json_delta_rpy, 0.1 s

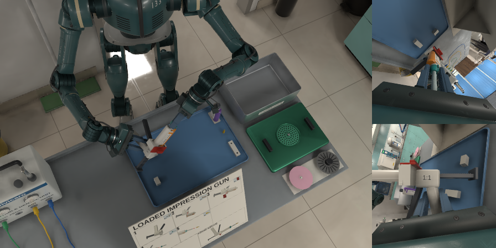R 548 -49 111, 21 85 -49, 56 -51 -65, 26. L 528 65 238, 35 -61 -71, 69 -35 64, 23. Base. Camera 1056 -73 1471, -38 13 -91, 18 98 7

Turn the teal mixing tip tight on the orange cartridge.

{"right": {"grip": 0.00}, "left": {"position": {"x": 0.1, "y": 0.0, "z": 0.0}, "rotation": {"roll": 4.3, "pitch": -6.1, "yaw": -8.4}, "grip": 0.00}}
